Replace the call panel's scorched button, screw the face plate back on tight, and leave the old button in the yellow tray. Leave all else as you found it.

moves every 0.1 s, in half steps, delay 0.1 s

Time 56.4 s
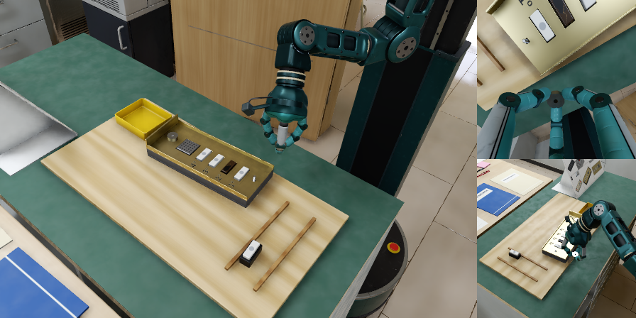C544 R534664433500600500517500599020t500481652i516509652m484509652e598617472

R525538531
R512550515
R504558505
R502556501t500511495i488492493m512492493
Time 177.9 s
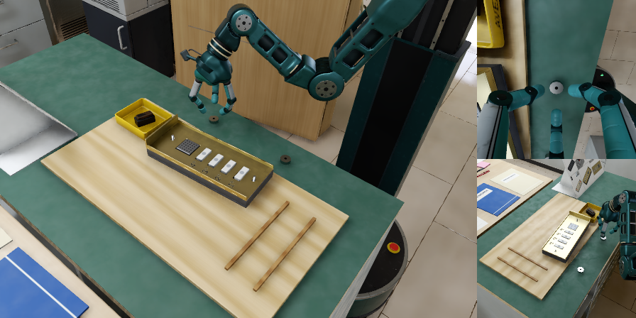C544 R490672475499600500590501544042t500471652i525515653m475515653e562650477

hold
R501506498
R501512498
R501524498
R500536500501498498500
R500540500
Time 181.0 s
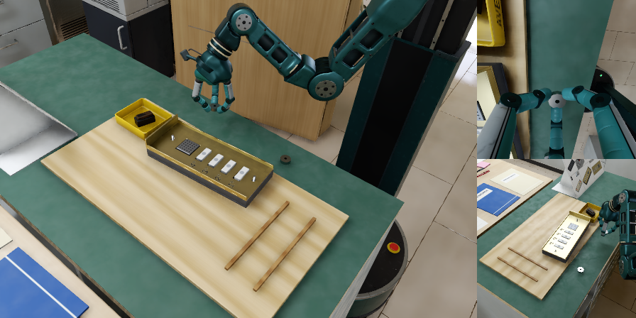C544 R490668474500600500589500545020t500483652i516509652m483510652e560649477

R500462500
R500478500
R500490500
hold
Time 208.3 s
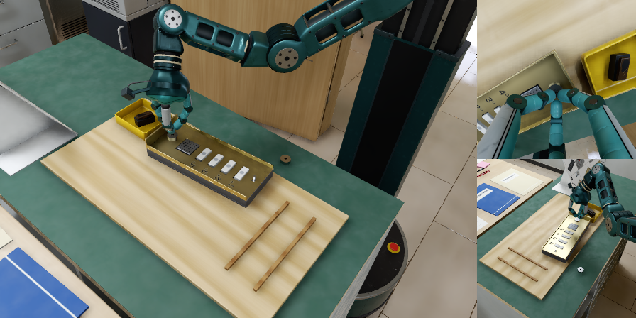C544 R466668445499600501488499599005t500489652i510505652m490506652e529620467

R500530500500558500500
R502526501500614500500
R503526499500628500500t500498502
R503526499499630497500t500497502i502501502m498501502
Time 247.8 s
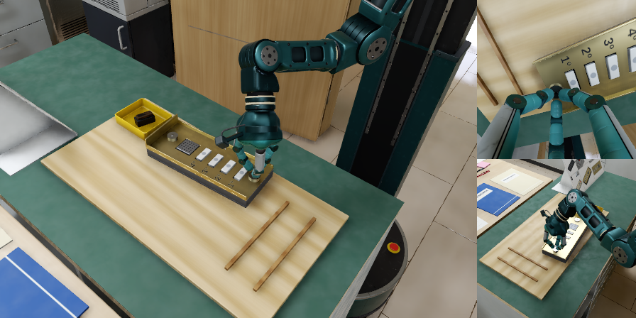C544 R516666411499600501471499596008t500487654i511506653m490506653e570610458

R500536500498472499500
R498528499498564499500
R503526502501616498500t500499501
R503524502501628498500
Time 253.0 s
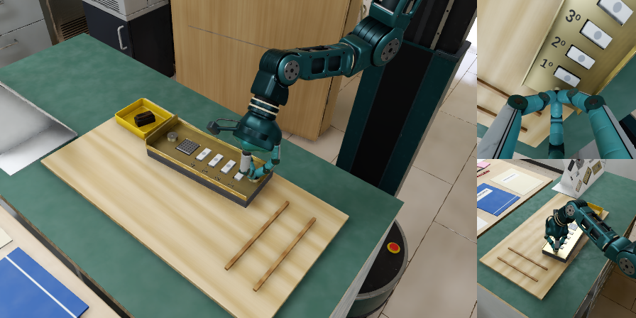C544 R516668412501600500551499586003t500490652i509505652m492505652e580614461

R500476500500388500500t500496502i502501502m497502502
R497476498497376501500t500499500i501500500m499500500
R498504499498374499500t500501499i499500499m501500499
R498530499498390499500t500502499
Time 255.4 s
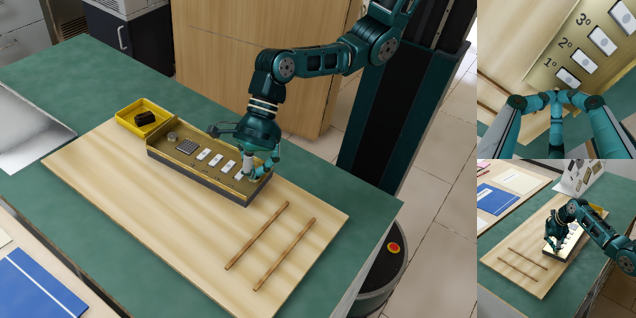C544 R515668411500600499553501585003t500491651i509505651m492505651e580614461

R503484499501432498500i503501502
R501472498500388500500t500497502m497502502
R498470499499384502500t500499500i500500501m499500500
R500480500497422501500t500501499i499499499m500500499
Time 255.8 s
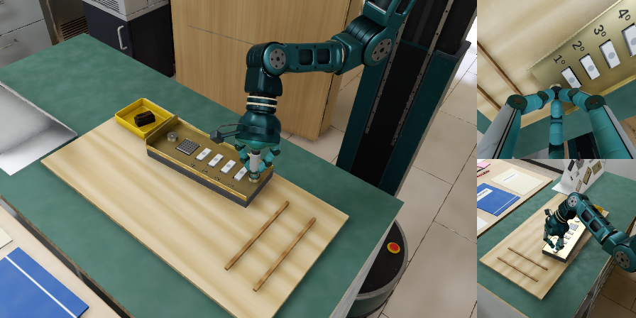C544 R516664411500600501494499600008t500487653i511506653m489506653e573611459

R500490500498468499500
hold
hold
R498524499502452501500
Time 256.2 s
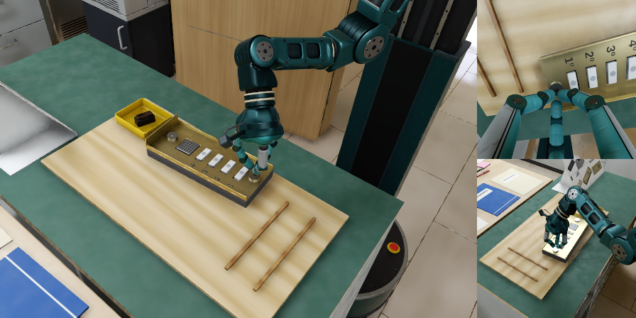C544 R516663411500600500480500598006t500488652i509505652m490506652e571610458

R498544499502418501500
R498544499500474500500
R498530499500564500500
R502526504500616500500i501501501m500500501
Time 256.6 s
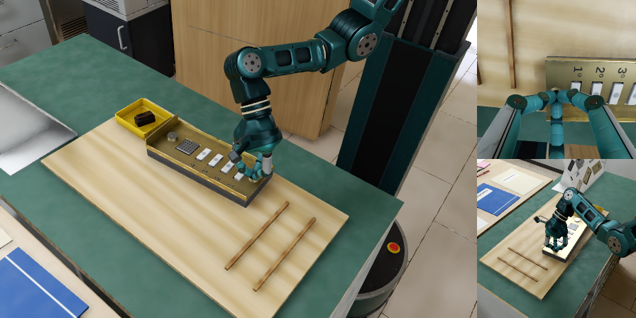C544 R515668411500600500468500595003t500491651i508505651m491505651e569609457

R503526502500628500500
R503526502501624498500t500497502i502501502m499501502
R504524501501614498500
R503510499501550498500t500496503i503502503m497502503
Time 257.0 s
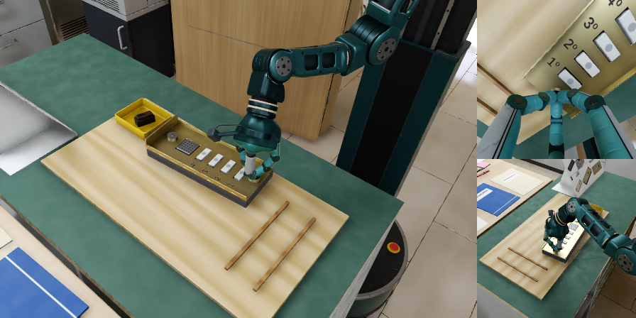C544 R515668411500600500550500587002t500491651i508505651m492505651e580613461

R503492499501464498500t500495503
R503480499501404498500
R499474497498382499500
R498490499497374501500t500501499i500500499m500500499
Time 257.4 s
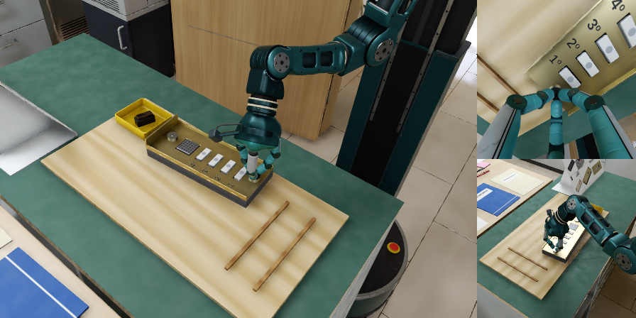C544 R516666411500600501504499600009t500486654i511506654m489506654e575612459

R500518500497372501500t500502499i499499499
R500534500498426499500m501499499
R499532497498522499500
R500526500501596498500
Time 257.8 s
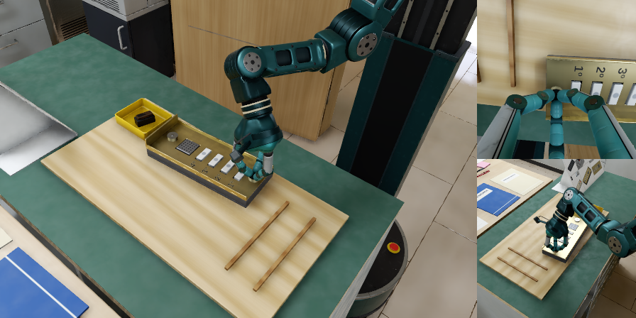C544 R515668411499600500459500591004t500488653i508505651m491505651e567608457

R503526502501626498500
R504526501501626498500t500501500i503502502m498501502
R504526501501620498500m497502502
R503518499500588500500
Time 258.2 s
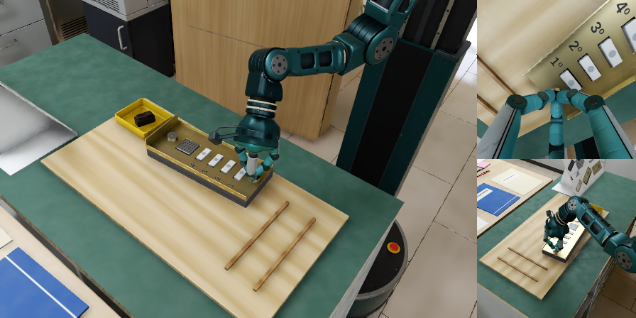C544 R515668411500600500541500591003t500489652i508505651m492504651e579613460

R504502501500508500500i504502503m496502503
R503484499501432498500
R500476500501390498500i504502503m496503503
R498476499498376499500t500501499i501501500m499501500
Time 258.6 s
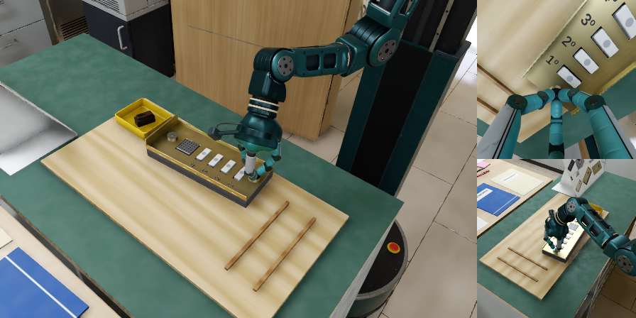C544 R516666411500600502515498599008t500489653i511507654m489506654e576612460

R500502500497372501500i499499499m501499499
R500528500497388501500
R498536499498472499500
R498528496500564500500
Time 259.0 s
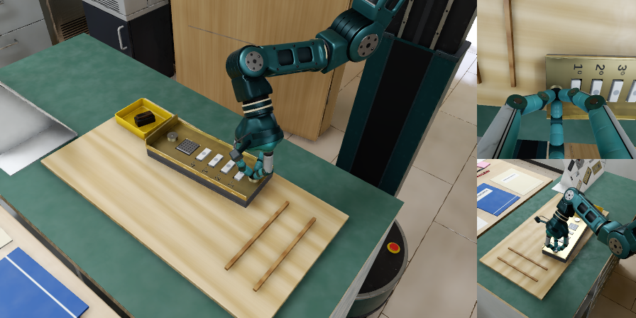C544 R515668411499600500452500588004t500490652i509505652m491505652e566608456

R502526501501618498500
R503526499501628498500t500498501
R503526499501624498500
R503526499500614500500t500497502
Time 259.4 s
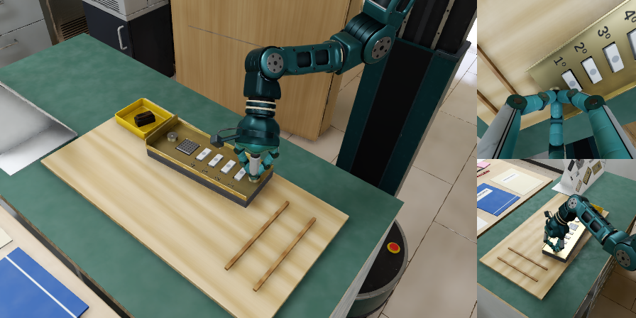C544 R515668411500600501532499595003t500491651i508505651m492505651e578613460

R501512498500550500500i502501502m498501502
R501492498500464500500t500496503
R501480498501404498500i503502503m497502503
R498474499499380502500i502501501m498501501
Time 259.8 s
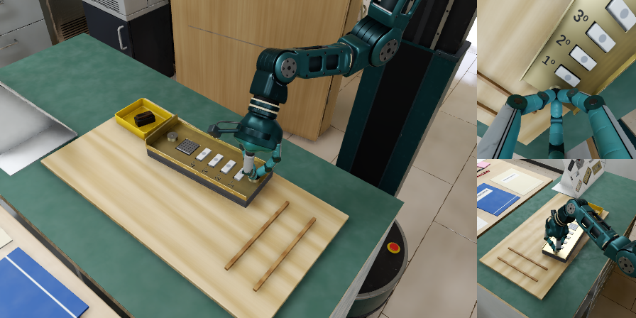C544 R516667411501600501525499597007t500487654i510506653m490506653e578613460

R498488499497374501500t500501499i500500499m500500499
R498518499498374499500
R498534499498426499500
R498532499498522499500
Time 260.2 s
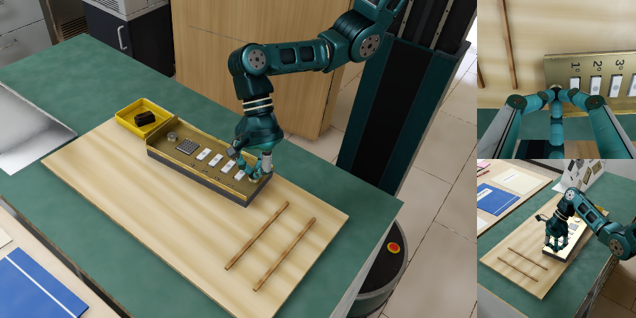C544 R516668411500600500450500587005t500490652i510506652m490506652e566608456

R499526502500596500500
R501526503503626499500
R502526501503626499500i501501502m499501502
R502526501501620498500t500497502
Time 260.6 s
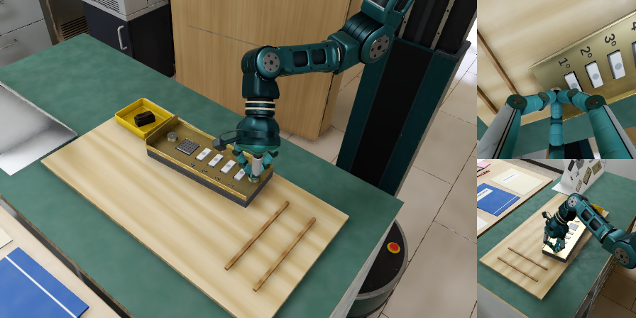C544 R515668411500600500522500597003t500491651i509505651m491505651e576612460

R502520501500590500500
R503502499500508500500t500496503
R503484499501430498500i503502503m497502503
R500476500500388500500t500496502
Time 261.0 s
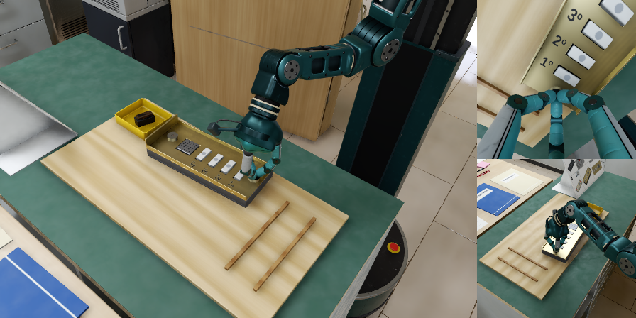C544 R516668411501600501535499594007t500488653i510506653m490506653e579613461

R497478501499376502500t500499500i501500500m499500500
R500504500499374502500t500501499i499499499m501499499
R498528499498390499500t500502499
R499536497498472499500
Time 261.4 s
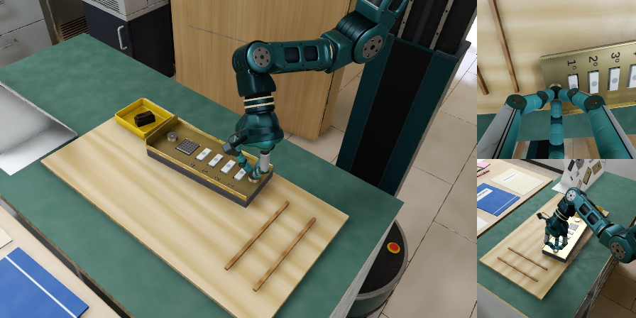C544 R516668412499600501453499589007t500488653i510506653m490506653e567608456

R498528499498564499500
R502528501501616498500
R503528502501628498500i502501501
R504526501501624498500t500498501m498501501
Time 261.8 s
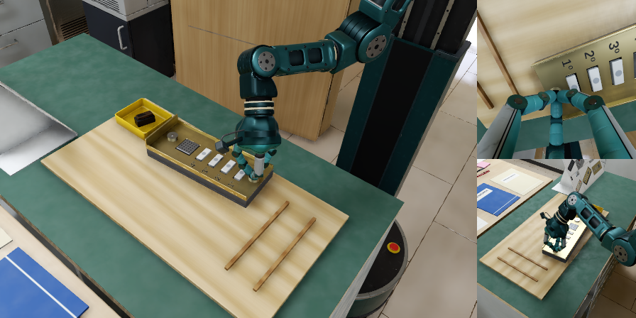C544 R515668411500600500512500599003t500490652i508505652m492505652e575612459

R503526499501614498500i503502501
R503512499501550498500t500497502
R504492501500464500500t500496502i503502502m497502502
R503478499501404498500
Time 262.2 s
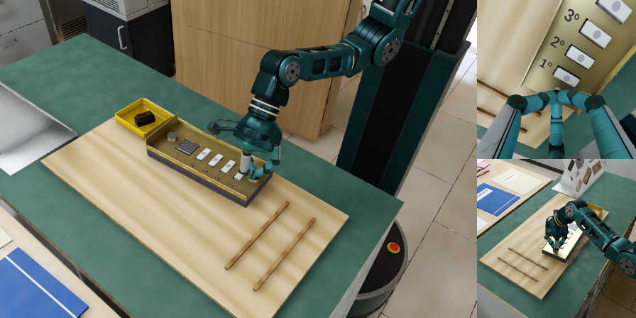C544 R516668412501600501544499590005t500489652i510506652m491505652e580613461

R498470499500382500500t500497502
R498474499497402501500t500501500i499500500m501500500
R498486499497446501500
hold
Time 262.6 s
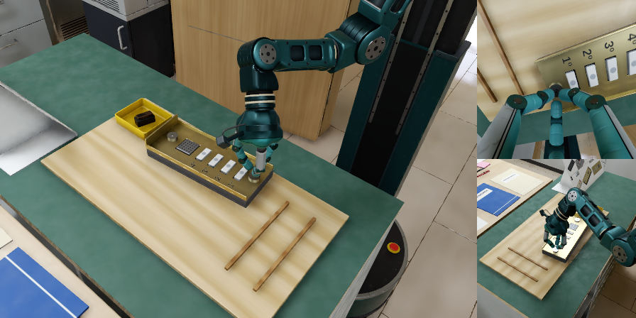C544 R516664411500600500481500598007t500488653i511506653m490506653e571610458

hold
hold
R500522500500452500500
R501542503500418500500
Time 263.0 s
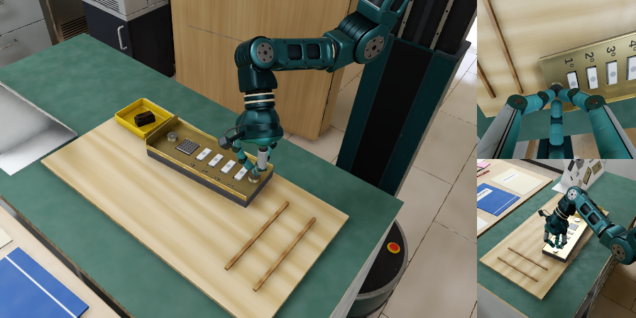C544 R516665411500600501470499595006t500489653i510506653m490506653e569610458

R500542500498474499500
R500528500500564500500
R503526502501616498500
R503526502501628498500t500498501
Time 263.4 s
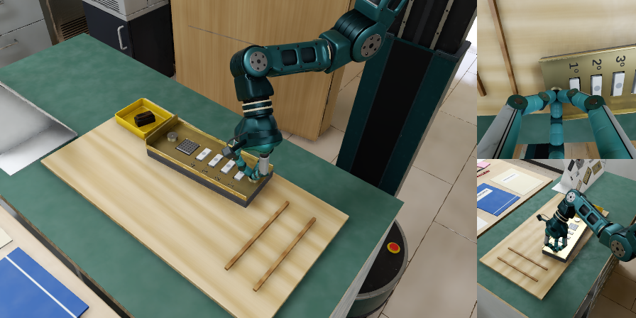C544 R515668411499600500490500599003t500490652i509505652m491505652e572611459

R503526502501624498500m498501501
R504524501501614498500t500497501
R503510499501550498500
R503492499501464498500t500497502i502501502m497502502
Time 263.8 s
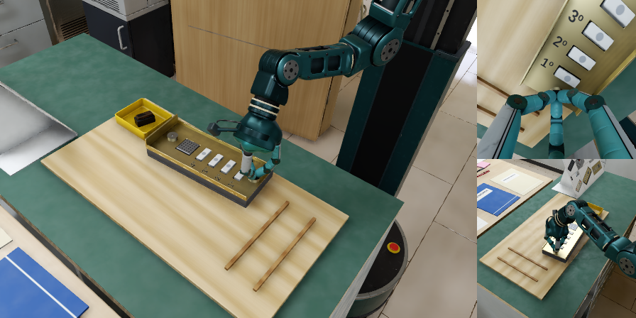C544 R516668412500600500555500584003t500490651i509505651m492505651e581614461

R503478499501404498500t500497502
R498472499499380502500m499501501
R498490499497374501500t500501500i500500499m501500500
R500518500498372499500
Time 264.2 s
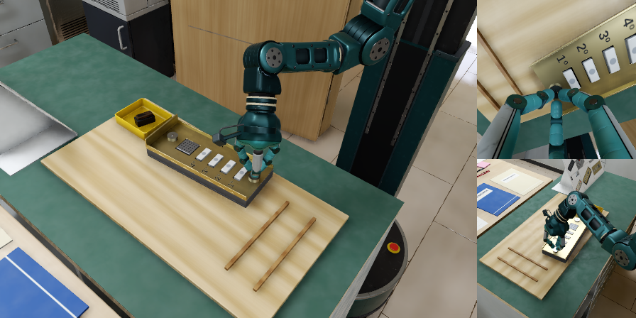C544 R516665412499600501482499598008t500487653i510506653m489506653e572611458

R500534500498426499500t500501499
R499532497498522499500
R500526500500596500500
R502524501501624498500
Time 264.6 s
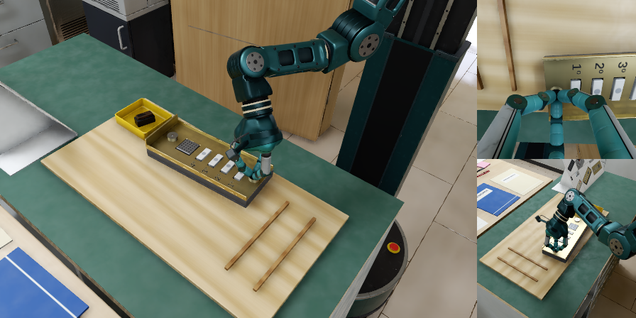C544 R516669411500600500479500598004t500490651i509505651m491505651e571610458

R502524501501626498500i501500501
R502524501501620498500t500498502i501501502
R500518500500590500500m497502502
R502500501500508500500t500497502
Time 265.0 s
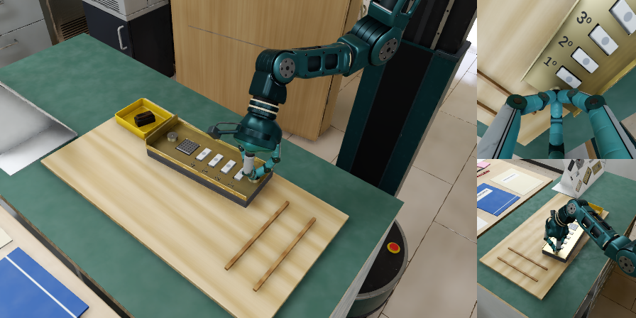C544 R516669411500600499554500584002t500491651i509505651m492505651e581614461

R502484501503430499500t500496502i502501502
R498474499500388500500t500497502i502501502m497502502
R497476498497376501500t500500501i501500500m499500500
R498504499498374499500t500501499i500500499m501499499
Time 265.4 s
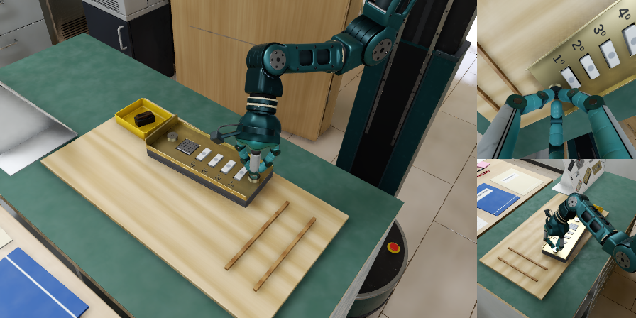C544 R516665412500600501493499600009t500487654i510506654m489507653e573611459

R501530498498390499500
R499536497498472499500t500501499
R498526499500564500500
R501524503502616501500
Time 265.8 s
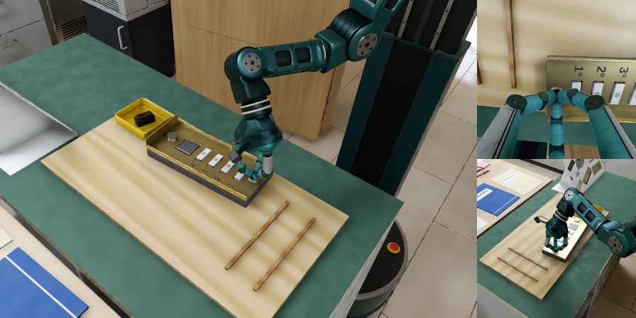C544 R516669411500600500468500595003t500490651i509505651m491505651e569609457

R502524504503628499500t500498502m499501502
R503524502501624498500t500497502i502501502
R503524502501614498500m498501502
R503510502500550500500t500496502
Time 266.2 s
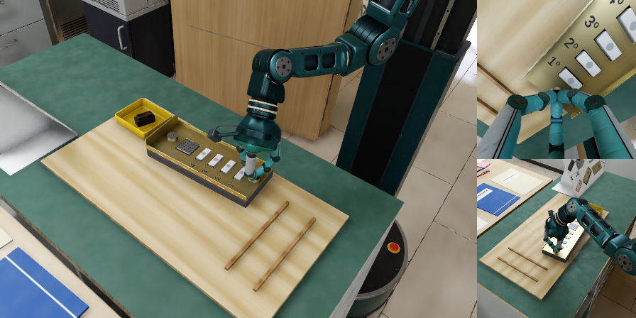C544 R515669411500600500550500587002t500491651i509505651m492505651e580613461

R503492502500464500500m497502502
R502478501501404498500t500496502i503502502
R497472498500382500500i502501501
R498488499499374502500t500501500i500500499m500500499
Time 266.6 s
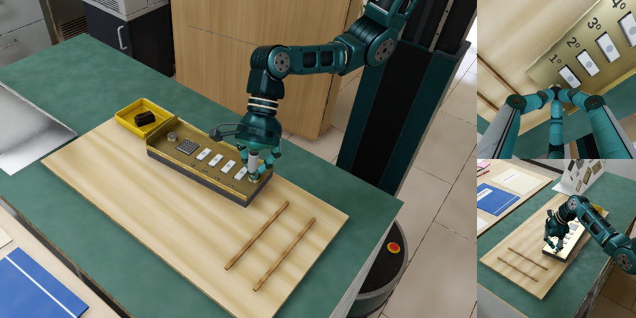C544 R516666412500600501504499600009t500487653i511506653m489506653e575612460

R498518499497372501500t500502499
R499534497498426499500
R499532497498522499500
R499524502501596498500
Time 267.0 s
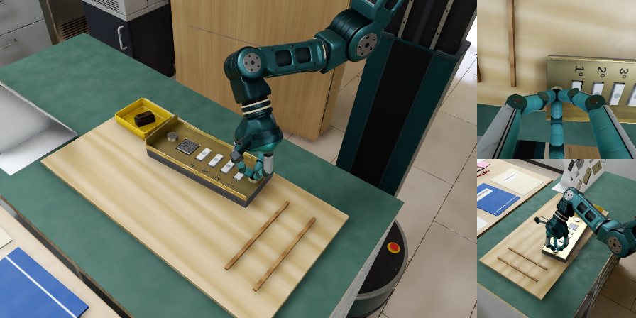C544 R516669411500600500459500591004t500491651i509505651m490506651e568608457

R502524504501626498500i501500501m500500501
R503524502501626498500t500497502i501501502m499500502
R503524502501620498500
R502518501500588500500
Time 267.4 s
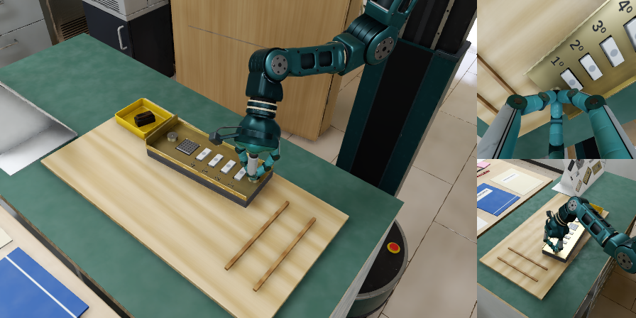C544 R515669411500600499542500591003t500491651i509505651m492505651e579613461

R502500501502508501500t500496502i502501502m498501502
R502484501503432499500t500496503
R500474500500388500500i502501502m497501502
R498476499498376499500t500501500i501500500m499500500
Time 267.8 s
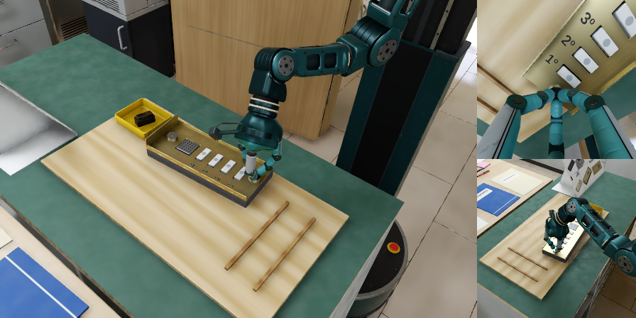C544 R516666412500600501515499599008t500487654i510506653m490506653e576613460

R498504499498372499500i500500499m500500499
R498528499498390499500t500502498
R498536499498472499500t500501499
R498528499500564500500
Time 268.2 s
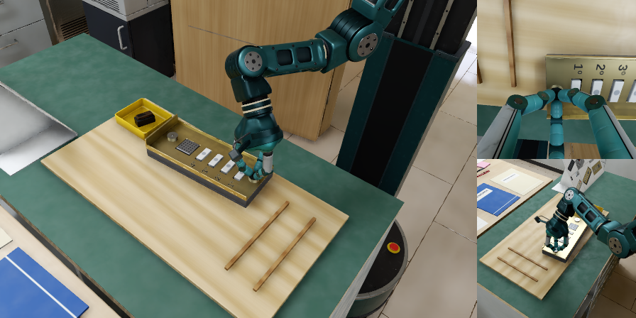C544 R516669411500600500453500588004t500490652i509505652m490506652e566608456

R503524502502616501500t500498501i501500501m500500501
R503524502502628501500
R503524502501624498500t500497502
R502522501501614498500t500496502i502501502m498501502
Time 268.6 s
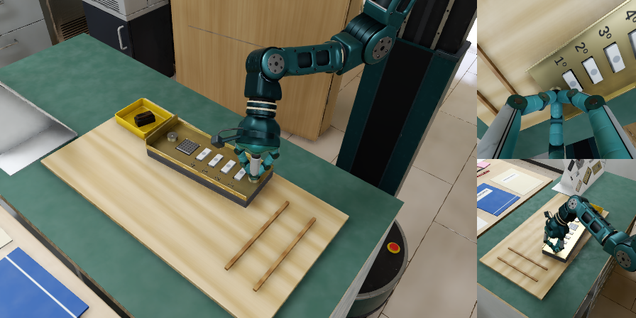C544 R516669411500600500532500595002t500491651i509505651m492505651e578613460

R502510501500550500500
R502490501500464500500t500495503
R500476500501404498500i503502503m497502503
R497468498499380502500i502501501m498501501
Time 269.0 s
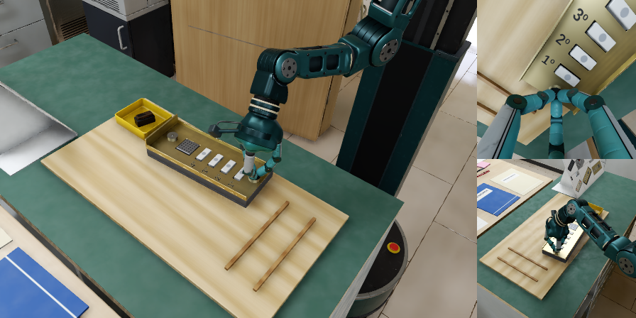C544 R516667412501600501525499597008t500487654i510506653m490506653e578613460

R499474497497402501500t500501499i500500499m500500499
R501486498497448501500t500502499
Rt500502499
hold
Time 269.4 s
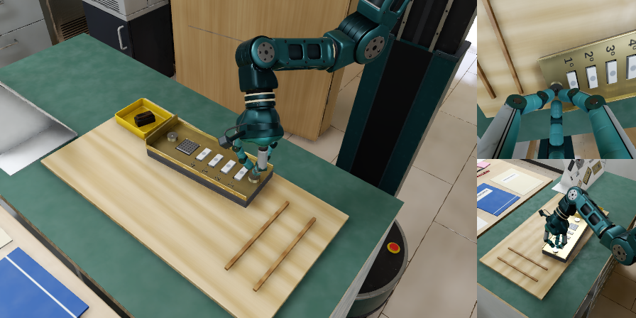C544 R516664411500600500480500598007t500488653i510506652m490506652e572611459

hold
R497524501501450498500
R497544501501416498500
R497542498498474499500
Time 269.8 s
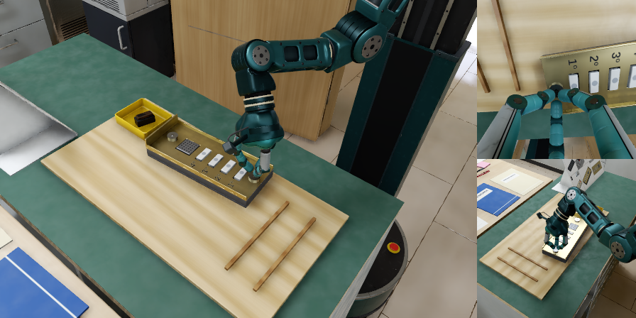C544 R516668412500600501453500588007t500488653i510506652m490506652e566608456

R498528499500564500500
R502526504503616499500
R505524503501628498500
R505524503501624498500t500497502i501501502m499501502
